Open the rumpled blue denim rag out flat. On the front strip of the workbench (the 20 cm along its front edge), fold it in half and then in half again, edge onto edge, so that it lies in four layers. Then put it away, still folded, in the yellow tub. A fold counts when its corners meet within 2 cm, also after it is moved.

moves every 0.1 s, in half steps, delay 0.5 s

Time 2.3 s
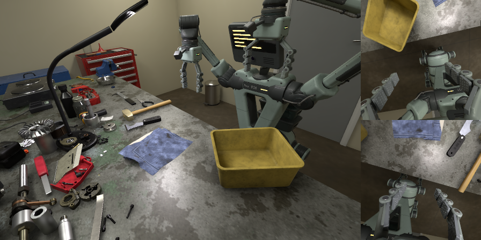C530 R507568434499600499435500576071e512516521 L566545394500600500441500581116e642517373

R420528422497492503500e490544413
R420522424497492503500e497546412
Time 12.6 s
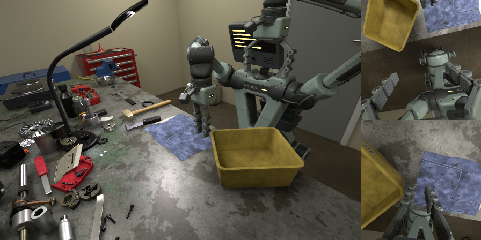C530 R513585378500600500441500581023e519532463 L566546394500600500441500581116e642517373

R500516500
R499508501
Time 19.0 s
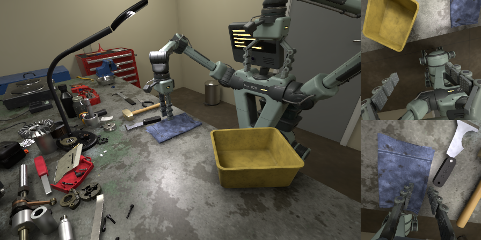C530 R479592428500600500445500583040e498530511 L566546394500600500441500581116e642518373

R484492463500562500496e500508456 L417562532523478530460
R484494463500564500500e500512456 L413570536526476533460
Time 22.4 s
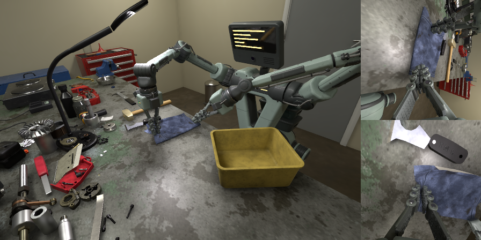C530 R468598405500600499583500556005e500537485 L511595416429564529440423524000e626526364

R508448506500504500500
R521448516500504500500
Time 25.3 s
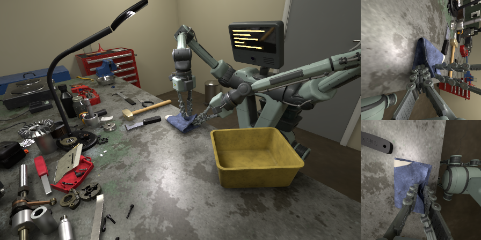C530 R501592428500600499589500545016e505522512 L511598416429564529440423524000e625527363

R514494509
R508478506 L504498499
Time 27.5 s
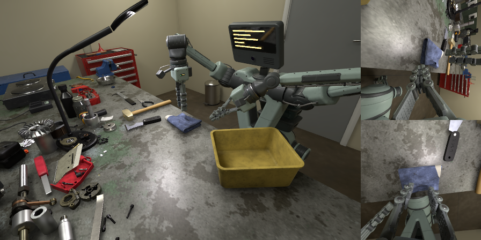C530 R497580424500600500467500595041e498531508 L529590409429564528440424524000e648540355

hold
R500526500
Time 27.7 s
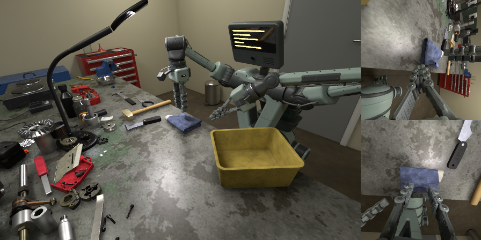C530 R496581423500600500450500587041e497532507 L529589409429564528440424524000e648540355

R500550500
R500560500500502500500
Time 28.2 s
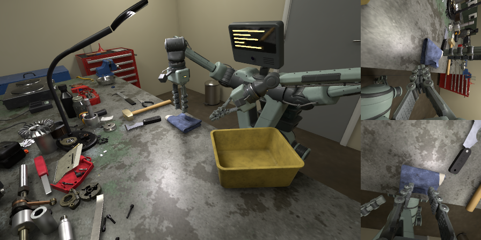C530 R496582423500600500443500582041e496533507 L529590409429564529440424524000e648540355

R500516500500500500490
R500510500500500500490
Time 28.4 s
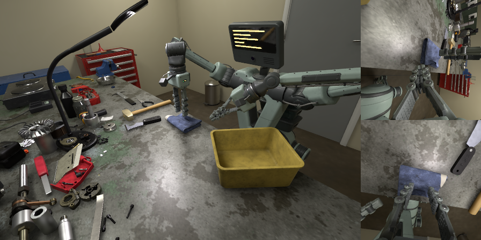C530 R496587423500600500443500582041e494535507 L529590409429564529440424524000e648540355

hold
hold
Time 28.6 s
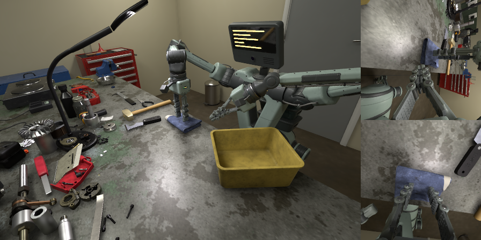C530 R496594423500600500444500583041e493538508 L529589409429564529440423524000e648540355

hold
R500510500500500500490
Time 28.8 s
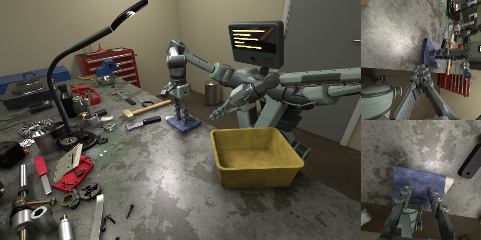C530 R495597423500600500444500583041e493538508 L529589409429564529440423524000e648540355

R499510501500500500490
R499510501501500499490
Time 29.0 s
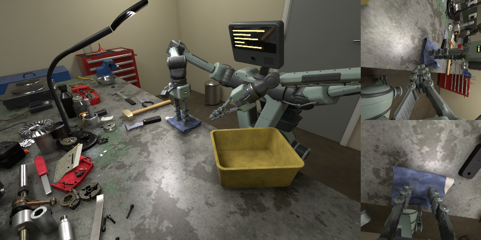C530 R495597423500600500444500583041e492538508 L529589409429564528440423524000e648540355

R500510500501500499490
R500510500501500499490
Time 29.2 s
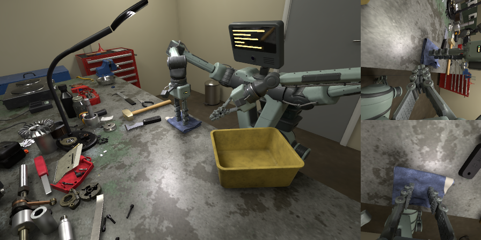C530 R496597423500600500444500583034e492538508 L529589409429564528440423524000e648540355

R500510500500500500490
R500508500500500500492
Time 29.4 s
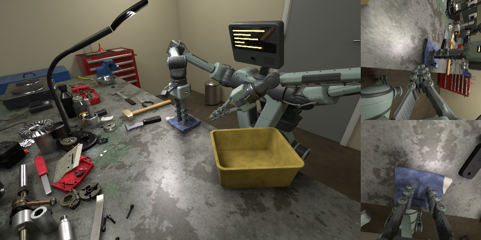C530 R496597423500600499444500583031e493538508 L529589409429564528440423524000e648540355

R499508501501500499494
hold
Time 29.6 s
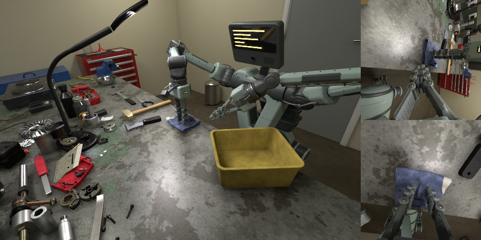C530 R495597423500600499444500583023e492538508 L529589409429564528440423524000e648540355

hold
hold
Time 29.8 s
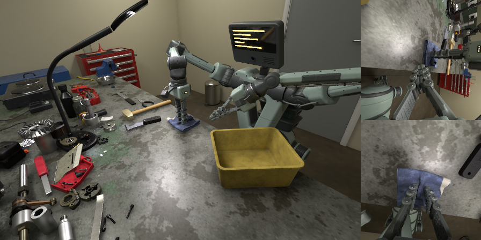C530 R496598423500600500444500583015e492538508 L529589409429564528440423524000e648540355

R500504500
R500486500
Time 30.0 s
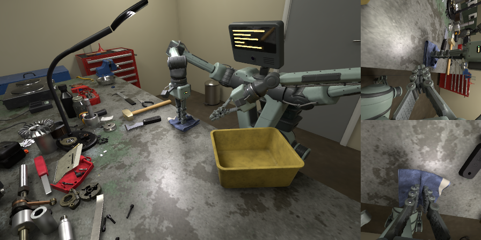C530 R496598423500600499444500583008e492538508 L529589409429564528440423524000e648540355

R500466500
R501470501
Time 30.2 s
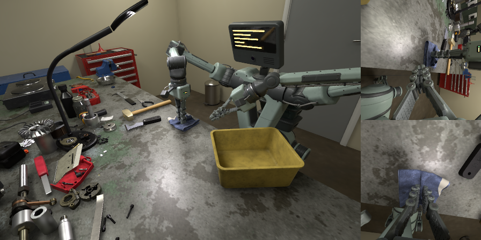C530 R495598423500600499444501583007e492539508 L529589409429564528440423524000e648540355

hold
hold
hold
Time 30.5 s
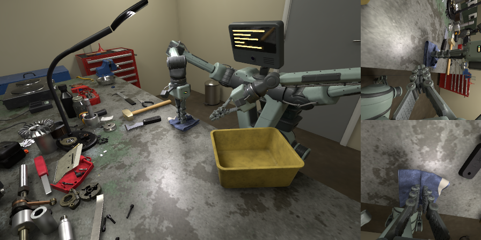C530 R495597423500600500444500583007e492539508 L529590409429564528440423524000e648540355

R510466485500490500500 L523482489
R519434468500478500500 L549462479
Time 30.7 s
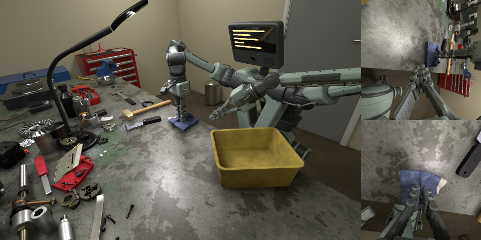C530 R495593423500600500444500583007e493538508 L529590409429564529440424524000e648540355

R526420461500474503500e528470457 L562454472
R526424464501474501500e532470456 L562456472
R528426460500474500500e534474449 L563456468
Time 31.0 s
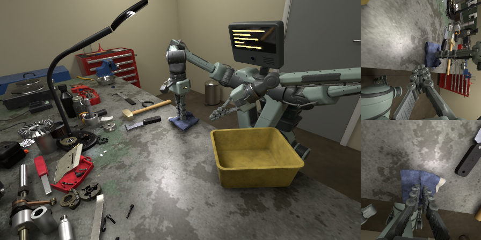C530 R496593423500600500444500583007e493537508 L529590409429564529440424524000e648540355

R534430451499474501500e534478443 L569456462
R540438443496474504500e537480443 L573458458
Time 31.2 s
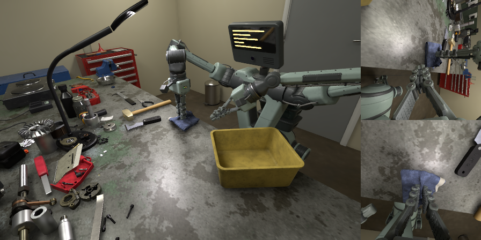C530 R496590422501600500442501581007e494536506 L530588408429565528440424524000e651542355

R543448437491474505500e540482446 L575458457
R546462432488474508500e538486450 L575460454
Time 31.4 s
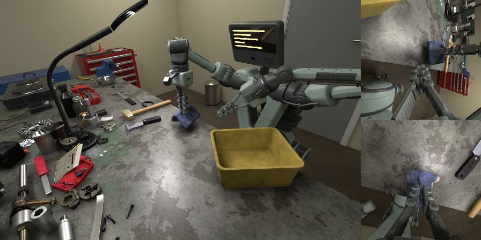C530 R499581417500600500434500575007e497533502 L537583405429564528440423523000e659548354

R550474428486474508500e535490453 L576464452
R554486424486474508500e534494454 L575468451
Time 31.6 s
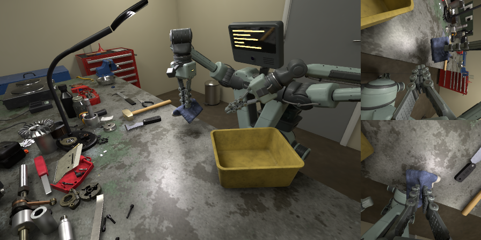C530 R502573413500600500427500568007e501530496 L544578402429564528440423523000e666555355

R554494424483474508500e531498457 L572470451
R553498422481474507500e528504460 L568474452
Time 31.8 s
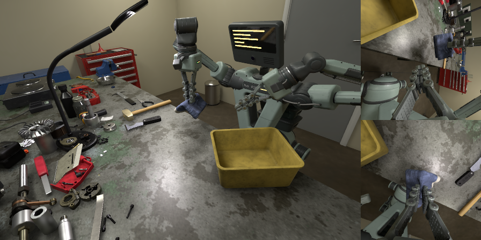C530 R506566407499600499420500560007e505528489 L552573397429564529440423523000e672563355

R552500424483474505500e529506458 L565478455
R552502424483474505500 L562482455
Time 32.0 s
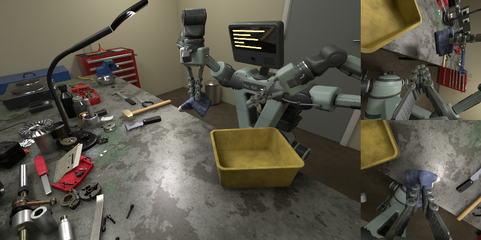C530 R511561400497600495415500552007e509527484 L561569392429564529441423523000e677571356

R552502424482474504500 L556484458
R550502425483474502500 L533490474
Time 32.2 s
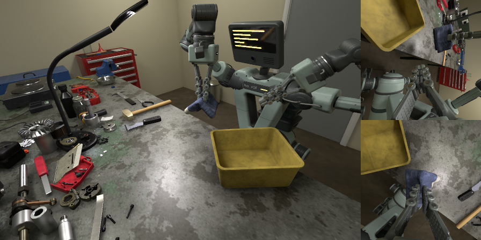C530 R517559391495599489410500543007e513526478 L569565387429564529441423523000e679578356

R549504426484476501500
R546522432489480500500
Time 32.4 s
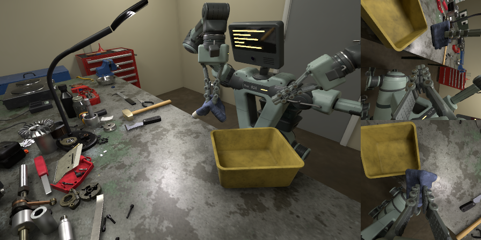C530 R523559383493598482406500534007e516526473 L577562382429564529441423523000e680583357

R538542442496486501500
R526564461501492501500
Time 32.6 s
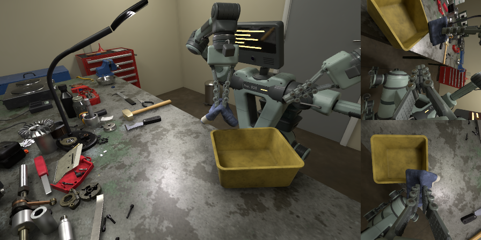C530 R529559374493597476403500525007e520527469 L584560377429564529441423523000e681587357

R513578479506498500500
R502582493510500499500 L500500500
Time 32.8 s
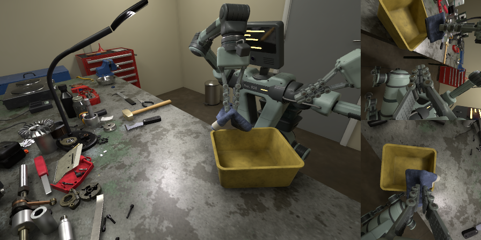C530 R535559366495595469401500515007e523529464 L588559374429564529441423524000e681589358

R500576497513500499500e496526484
R500570500513500499500e500522483
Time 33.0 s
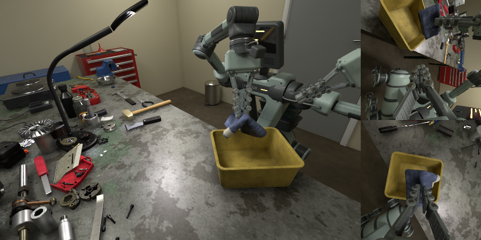C530 R540561358498594465400500507007e526532458 L588559374429564529440423524000e681589358

R500562500511500500500
R499554499508500500500
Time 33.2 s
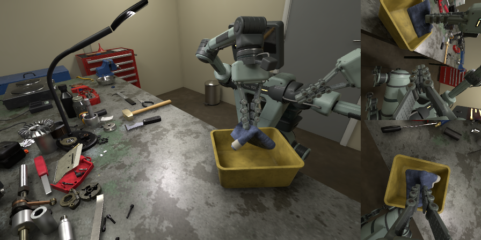C530 R544568353498594466400500503007e528535454 L588559373429564528440423524000e681589358

R499544499508500500500
R500532500
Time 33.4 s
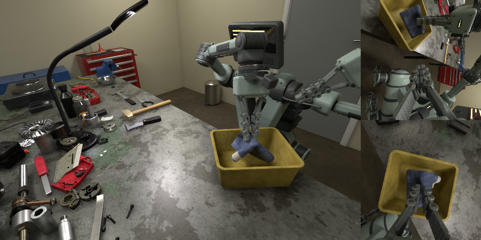C530 R544577352499595469400500504007e527539452 L588559374429565528440424524000e681589358

R501522499503500500500
R500510500
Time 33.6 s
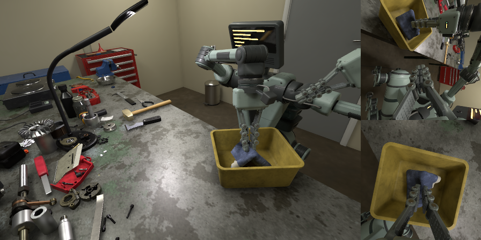C530 R544585352499597474400500504007e527541450 L588559373429564528440423524000e681589358

hold
R500504500
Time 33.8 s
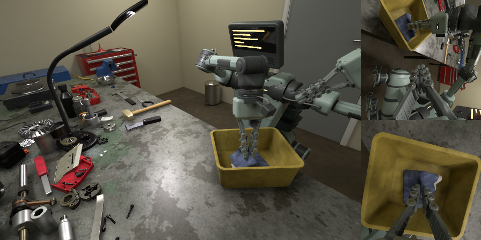C530 R544591352499597477400500504007e528544448 L588559373429564528440424524000e681589358

hold
R500504500501498499513
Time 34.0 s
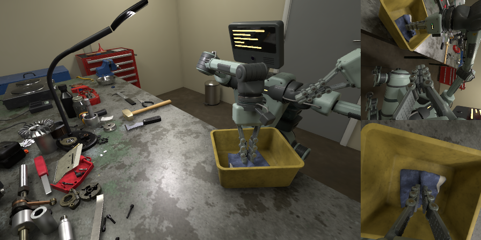C530 R544595352499598480400500504007e528546447 L588559373429564528440424524000e681589358

R500502500
R500500500500500500533
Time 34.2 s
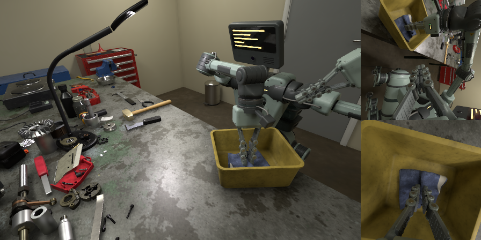C530 R544596352499598480400500504007e528546447 L588559374429564528440424524000e681589358

hold
R500498500
R500498500
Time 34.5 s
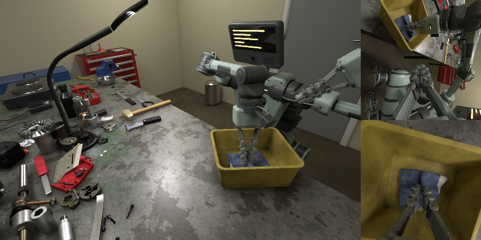C530 R544596352499598480400500504007e528546447 L588559374429564528440424524000e681589358

hold
hold
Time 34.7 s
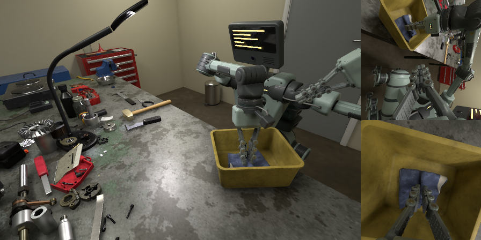C530 R544596352500598481400500503008e528547446 L588559373429564528440424524000e681589358

R500496500
R501478504497500500500
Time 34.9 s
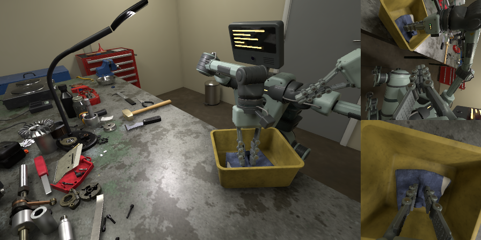C530 R544596352499598481400500503025e528547447 L588559373429564528440424524000e681589358

R501456510492500500500
R500430517487500501500
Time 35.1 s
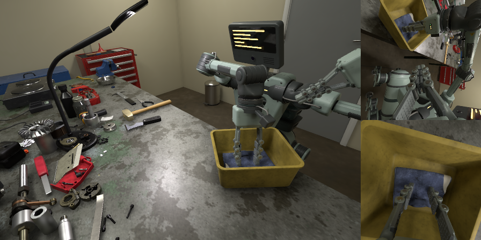C530 R544596352499598481400500503040e528546447 L588559373429564528440424524000e681589358

R499414520484500501500
R502406526484500501500
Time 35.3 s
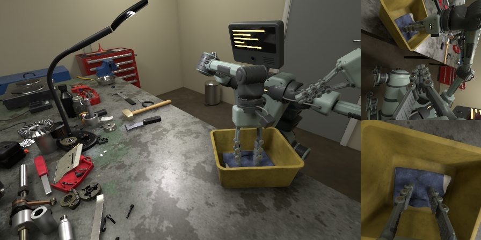C530 R544596352499598481400500503040e528546447 L588559373429564528440424524000e681589358

R501406533486500500530e489452546
R500414541490500498500e489454552
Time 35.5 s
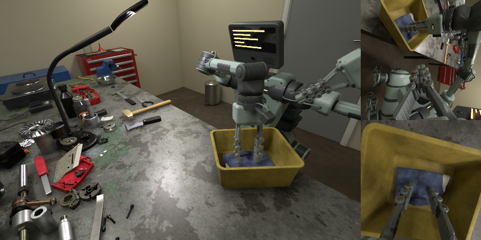C530 R544592352499598479400500503040e528545447 L588559373429564529440424524000e681589358

R502432545493500498500
R502462531
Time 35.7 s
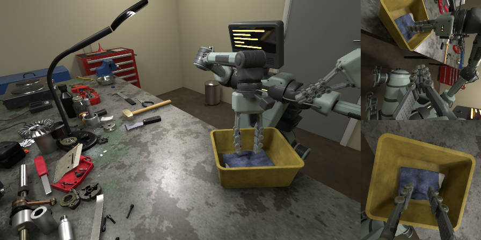C530 R544584354499596473400500503040e526541451 L588559373429564529440424524000e681589358

R500488511500500500500
hold
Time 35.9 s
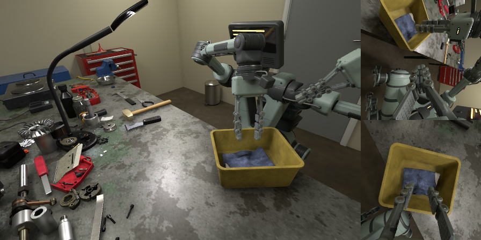C530 R544573358498595468400499503040e524536456 L588559373429564529440423524000e681589358

hold
hold
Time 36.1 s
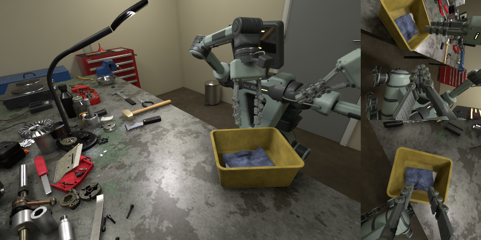C530 R544564362499593464400500504040e523531462 L588559373429564529440423524000e681589358

hold
hold
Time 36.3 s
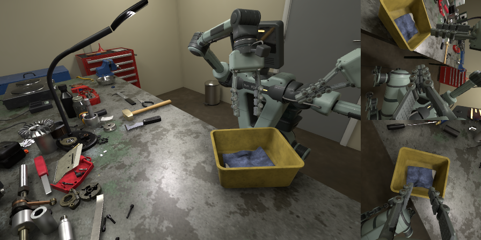C530 R544561365499593463400500504049e521528466 L588559374429564528440423524000e681589358

hold
hold
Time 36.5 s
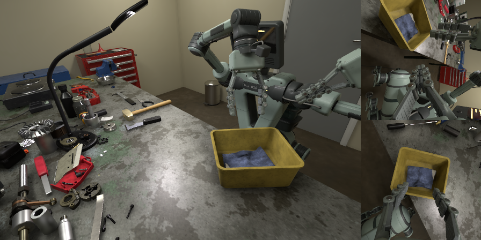C530 R544561365499593463400500504070e521528466 L588559373429564529440424524000e681589358

hold
hold
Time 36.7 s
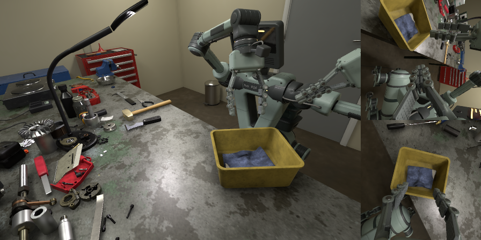C530 R544561365499593463400500504070e521528466 L588559373429564528440424524000e681589358

hold
hold
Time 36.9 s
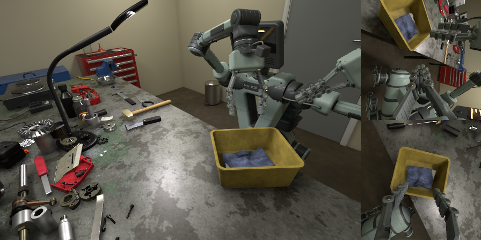C530 R544561365499593463400500504070e521528466 L588559373429564528440424524000e681589358

hold
hold
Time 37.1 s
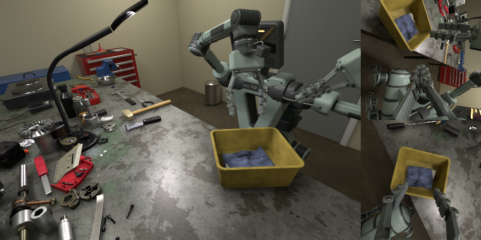C530 R544561365499593463400500504070e521528466 L588559373429564528440424524000e681589358

hold
hold
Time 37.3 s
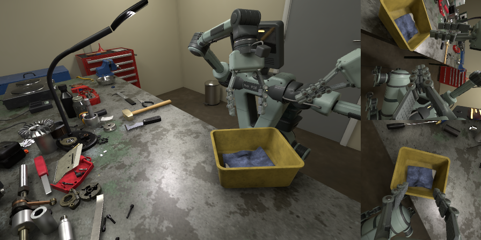C530 R544561365499593463400500504070e521528466 L588559373429564528440424524000e681589358

done
